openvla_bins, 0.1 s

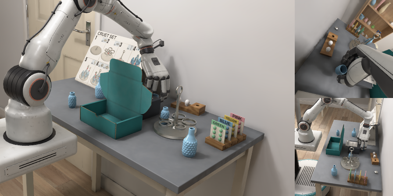R 34 -12 1580, -15 88 45, 58 45 -68, 52, tips 21 30 177, 34 103 178, 9 103 178, -14 58 93, -31 55 84. Base. Camera 1388, 8 -94 -35

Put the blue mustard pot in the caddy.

128 128 128 128 128 128 77 128 131 128 128 126 128 128 126 128 128 128 128 128 128 128 128 128 128
